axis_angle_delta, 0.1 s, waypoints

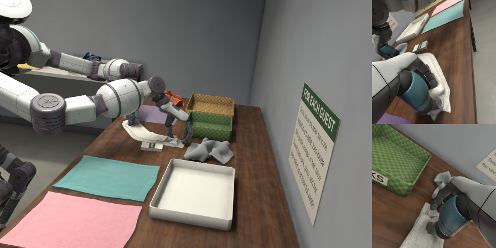R 964 0 825, 3 0 -100, 100 -7 3, 35, tips 21 32 153, 30 85 155, 6 89 155. L 702 146 823, 1 -2 -100, -54 84 -2, 31, tips 22 -34 153, 30 -85 155, 6 -84 155. Base. Camera 1146 -1434 1402, -10 94 -33, 99 14 9

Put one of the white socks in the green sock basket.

right position: 0.1 0.1 0.0; gripper: 7.3; thumb: 0.0 -2.2 0.0; index: 0.0 2.1 0.0; middle: 0.0 1.6 0.0
left position: -0.1 0.1 0.0; gripper: 7.1; thumb: 0.0 2.4 0.0; index: 0.0 -2.1 0.0; middle: 0.0 -2.0 0.0
base: 0.0 0.0 0.0
